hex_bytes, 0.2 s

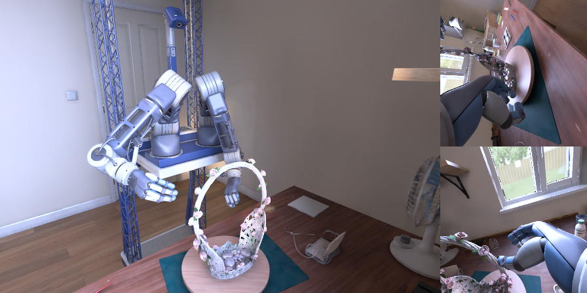R -132 314 603, 88 42 23, 25 0 -97, 36, tips 13 15 105, 20 63 105, 5 64 105, -9 34 56. L 66 547 914, 35 92 -18, 46 0 89, 5, tips 14 -26 91, 15 -53 92, 5 -36 63, -8 -34 55. Camera 678, 0 30 95, 100 0 0

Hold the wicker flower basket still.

8008008018008008008DE8008008008008008008008008008008008007FAA5A8437F47CE81BEF6800800800800800800800800800800800800
